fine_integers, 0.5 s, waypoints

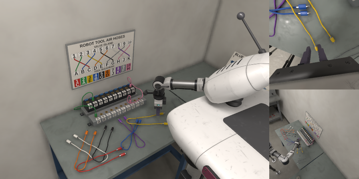R 663 -113 100, -5 -8 -100, 81 -58 1, 24. Base. Camera -142 542 1025, 69 -41 -60, -47 -88 6
66342,-11337,10036,27468,14128,-1192,2422,0,0,0

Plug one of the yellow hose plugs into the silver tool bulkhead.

63679,-15170,8301,26184,15063,-2756,2422,10,8,0
